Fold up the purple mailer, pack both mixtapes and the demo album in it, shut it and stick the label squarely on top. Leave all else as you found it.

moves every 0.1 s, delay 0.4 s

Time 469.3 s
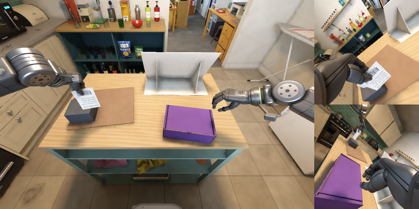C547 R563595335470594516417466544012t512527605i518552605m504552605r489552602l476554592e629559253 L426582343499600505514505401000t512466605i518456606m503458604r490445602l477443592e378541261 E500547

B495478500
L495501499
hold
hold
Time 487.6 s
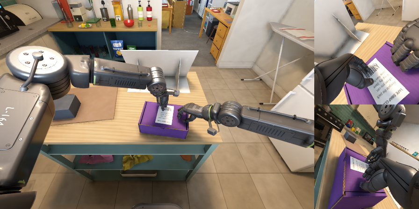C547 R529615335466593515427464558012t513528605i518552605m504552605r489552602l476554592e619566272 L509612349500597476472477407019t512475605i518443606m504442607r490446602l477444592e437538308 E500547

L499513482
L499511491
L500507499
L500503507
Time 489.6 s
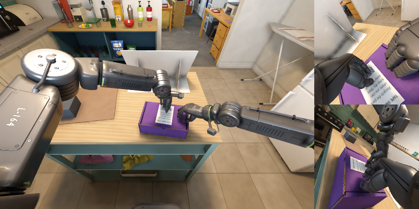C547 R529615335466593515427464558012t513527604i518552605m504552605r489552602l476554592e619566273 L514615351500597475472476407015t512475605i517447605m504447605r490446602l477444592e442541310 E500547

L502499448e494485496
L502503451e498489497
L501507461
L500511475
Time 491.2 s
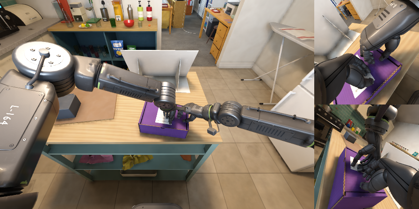C547 R529615335466593515427464558012t513527604i518552605m504552605r489552602l476554592e619566273 L517615335500597475472476407014t512475605i517448605m504448605r490446602l477444592e442537309 E500547

L503500525
L503500524i500495501
L502501519
L501501513m500495501
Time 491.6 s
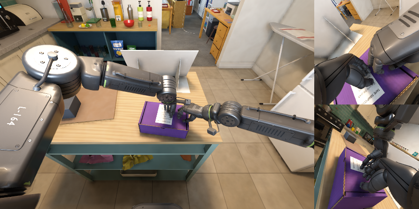C547 R529615335466593515427464558012t513527604i518552605m504552605r489552602l476554592e619566273 L518615342500597475472476407014t512475605i518449605m504448605r490446602l477444592e444539310 E500547

hold
Li500495501
hold
hold
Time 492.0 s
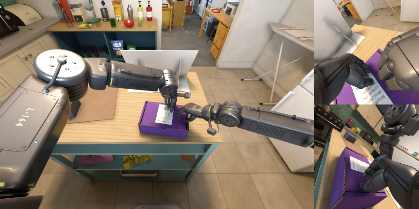C547 R529615335466593515427464558012t513527604i518552605m504552605r489552602l476554592e619566273 L519615351500597475472476407015t512475605i518448605m503448605r490446602l477444592e447542310 E500547

R499500499t499484501i500506501m500507500r500506500l500506500 L499498500t500505499i500489500m500490501r500495500l500496500
R500497499t500477500i500512500m500512500r500512500l500509500 L498494499t500510500i500482500m501483501r500490500l500490500
R507489498t500468499i500516500m500515500r500517500l500514500 L493486497502501499500t500515500i500475498m501477500r500485500l500486500
R517482496t500464496i500518500m500517500l499517499 L485478494504503498500t500518500i500473497m501473498r500487500l500485500
R532473493499500499500t500464493i500518500m500518500r500518500l500518497 L469471490508506496500t500519500i500484499m500481499r500482500l501486498e458476492
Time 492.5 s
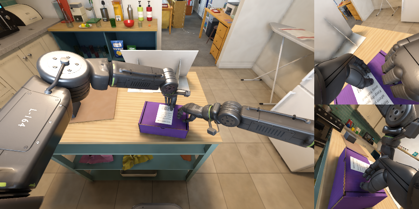C547 R529615336466593515427464558012t512527604i518552605m504552605r489552602l476554592e619566273 L520615353500597475472477407016t512475605i517447605m503446605r490446602l477444592e448542310 E500547

R544466491498501498500t502468490i500516501m500519500r500518500l501517495 L454468485511509495500t500519499i500492501m500488499r500482499l501487496e440474486
R549458490494501496500t502489497i500513500m500517500r500516500l501513494 L442467482514511494500t501516498i500496501m499493501r500483499l501490495e427476478
R548454491491501494500t500506503i500509499r500509499 L437469480514512493500i500496500m499497501r500489499e421483471
R541457493490501494500t497509503i500505498r500506499l500504498 L434473480512511493500l499494497e421491464
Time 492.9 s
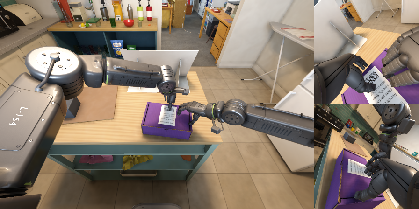C547 R533611335467593515427464558061t514497604i518571606m504570606r489569602l476572592e621564270 L517610352501598478470479407060t512491605i517419604m504420605r490431603l476427592e445540309 E500547

R533464495491501494500 L432478481509510493500t500502500i500499500l499494497e423498458
R521477496494500496500t499505502 L431482482506509493500e427505452
L430484483505508493500e432508446
R503495498 L432485483505507493500e440511443
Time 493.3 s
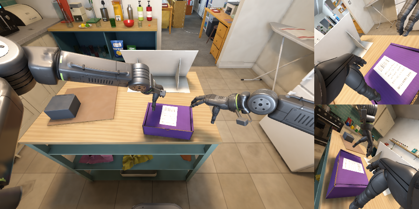C547 R549598332471595509426472562081t515483601i518587605m503589606r489587602l477585587e626557260 L499600347506600494458497409080t513509603i518411604m503410605r489411602l478418589e423532303 E500547

L437487485504507494500
L453490489503505496500
L471494493
L487497496
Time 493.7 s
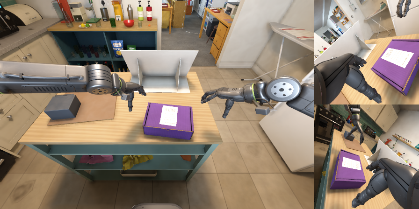C547 R556591331475597503426479563081t513489603i518585605m503590606r489590602l477588586e628554255 L480594342513599501450507413080t513511603i518411604m503411605r489410602l477412586e398532288 E500547

L495499498500501500500
R501500500
hold
hold
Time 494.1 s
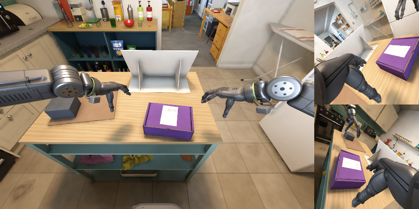C547 R556591331475597503425479563081t513490603i518585605m503590606r489590602l477588586e628554256 L463590339519598504446514417080t513511603i518411604m503411605r489410602l477412586e385536272 E500547

hold
hold
hold
R500500499 L501500499
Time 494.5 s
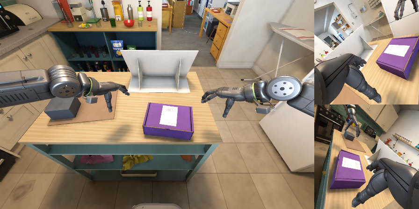C547 R557591331475597503425479563081t513490603i518585605m503590606r489590602l477588586e628554256 L462590338519598504445514418080t513511603i518411604m503411605r489410602l477412586e383536271 E500547

hold
hold
hold
hold
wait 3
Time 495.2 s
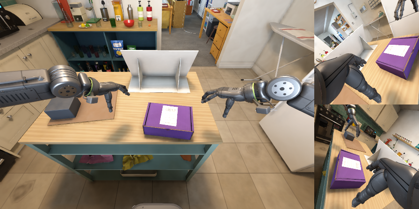C547 R557591331475597503425479563081t513490603i518585605m503590606r489590602l477588586e628554256 L462590338519598504445514418080t513511603i518411604m503411605r489410602l477412586e383536271 E500547

hold
hold
hold
hold
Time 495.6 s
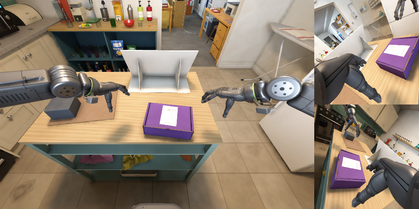C547 R557591331475597503425479563081t513490603i518585605m503590606r489590602l477588586e628554256 L462590338519598504445514418080t513511603i518411604m503411605r489410602l477412586e383536271 E500547

hold
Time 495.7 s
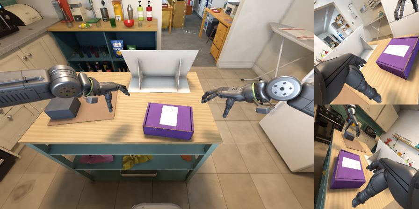C547 R557591331475597503425479563081t513490603i518585605m503590606r489590602l477588586e628554256 L462590338519598504445514418080t513511603i518411604m503411605r489410602l477412586e383536271 E500547

hold
hold
hold
hold
hold
hold
hold
hold
hold
L500499499
done
